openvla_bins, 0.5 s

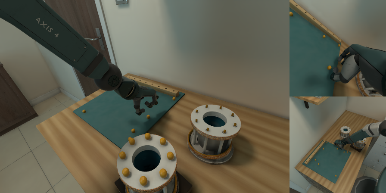R 12 54 577, 15 80 58, 79 -45 41, 14, tips 17 27 107, 17 67 108, 6 43 74. Base. Camera 425, -13 -81 -57

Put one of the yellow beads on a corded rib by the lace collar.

131 147 142 128 128 128 35 128 128 128 128 128 128 128 128 128 128 128 128
